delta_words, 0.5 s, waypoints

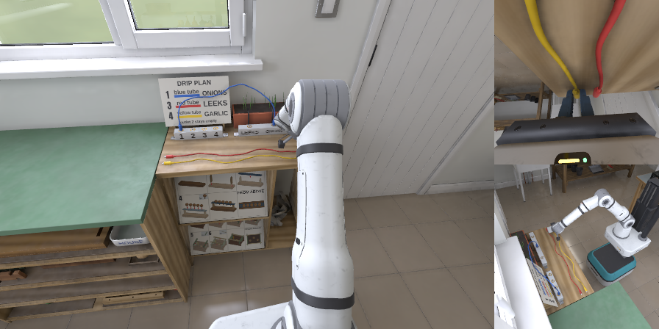R 294 550 698, 70 71 7, -10 1 99, 12. Camera 566, 0 66 75, 100 0 0

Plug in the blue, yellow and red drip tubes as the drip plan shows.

R left 15 up 56 away 33 tipaway 16 cw 19 tipleft 20 close 12
